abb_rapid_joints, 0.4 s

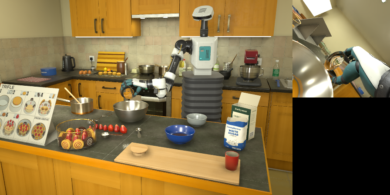R joints 25 20 70 -66 -81 65, 480 -564 171, -15 -75 -64, 28 -65 70, 76, tips 17 1 125, 21 91 126, 4 92 125, -13 91 122, -28 89 109. Torso joints 446. Base. Camera 2084 -346 557, -97 -6 -25, -6 100 -1
MoveAbsJ [25.4,20.2,70.3,-65.6,-81.0,64.6], vmax, fine, tool0;
g_MoveTo 75.6;
Set_thumb [16.5,1.2,124.6];
Set_index [20.8,91.1,125.6];
Set_middle [3.9,92.5,125.3];
Set_ring [-13.2,90.7,121.7];
Set_little [-27.5,88.9,109.0];
Set_torso [445.7];
Set_base [0.0,0.0,0.0];

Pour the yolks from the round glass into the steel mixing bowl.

MoveAbsJ [17.2,27.4,88.5,-46.7,-85.6,85.9], vmax, fine, tool0;
g_MoveTo 61.1;
Set_thumb [16.1,32.2,122.5];
Set_index [20.2,75.0,125.6];
Set_middle [4.3,83.7,125.3];
Set_ring [-12.8,86.9,121.8];
